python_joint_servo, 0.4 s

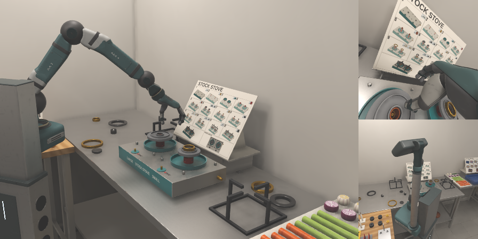R joints 61 27 103 13 7, 370 -514 197, 7 3 -100, 40 -92 0, 63, tips 15 8 124, 24 86 125, 7 86 125. Torso joints 684. Base. Camera -1149 -1067 695, 91 31 -29, 32 -95 1
arm.servo_j([1.060, 0.472, 1.797, 0.222, 0.127])
arm.gripper.move(0.063)
arm.move_thumb(0.015, 0.008, 0.124)
arm.move_index(0.024, 0.086, 0.125)
arm.move_middle(0.007, 0.086, 0.125)
torso.move(0.684)
base.move(0.000, 0.000, 0.000)

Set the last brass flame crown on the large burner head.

arm.servo_j([1.058, 0.471, 1.799, 0.220, 0.128])
arm.move_middle(0.007, 0.086, 0.126)
base.move(0.000, 0.000, 0.204)
